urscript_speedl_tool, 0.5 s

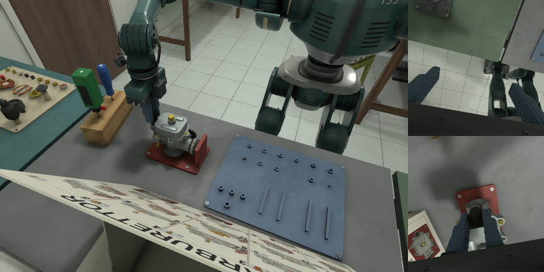R -138 439 488, 0 100 -1, 39 1 92, 21. L 642 256 314, 0 100 0, -93 0 37, 110. Base. Camera 563, 0 73 68, 100 0 0

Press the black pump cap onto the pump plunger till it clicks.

speedl(in_tool([0.000, 0.001, 0.015, 0.00, 0.00, 0.00]), a=5) # right
rq_move(255) # right
speedl(in_tool([0.000, 0.000, 0.000, 0.00, 0.00, 0.00]), a=5) # left
rq_move(0) # left
set_base([0.000, 0.000, 0.000])
